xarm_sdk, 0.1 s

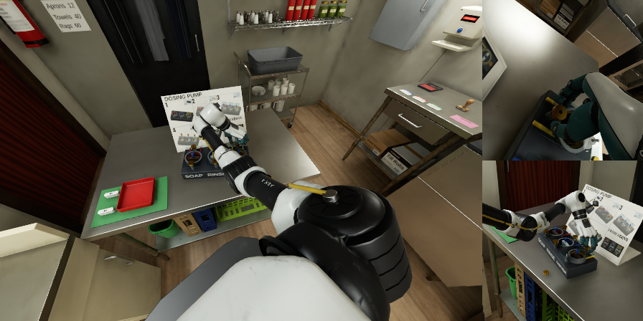R 522 -424 105, 0 0 -100, -53 -85 0, 32, tips 15 24 124, 23 71 125, 6 70 125, -10 41 66, -21 39 59. Base. Head -40 50. Camera 53 -54 682, 49 -41 -77, -64 -77 0
arm.set_servo_cartesian([521.6, -423.5, 105.3, -179.7, 0.0, -32.3])
arm.set_gripper_position(282)
arm.move_thumb(14.6, 23.5, 123.9)
arm.move_index(23.2, 70.7, 125.3)
arm.move_middle(6.4, 70.0, 125.3)
arm.move_ring(-10.2, 40.6, 65.5)
arm.move_little(-21.3, 39.0, 59.1)
base.move(0.0, 0.0, 0.0)
head.move(-40.0, 49.9)

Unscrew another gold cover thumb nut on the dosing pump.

arm.set_servo_cartesian([520.5, -423.0, 106.5, -180.0, 0.2, -37.6])
arm.set_gripper_position(285)
arm.move_thumb(14.7, 23.6, 124.0)
arm.move_index(23.7, 71.3, 125.4)
arm.move_middle(6.4, 69.9, 125.3)
arm.move_ring(-10.3, 40.1, 66.1)
arm.move_little(-21.0, 39.0, 59.2)
base.move(0.0, 0.1, 0.0)
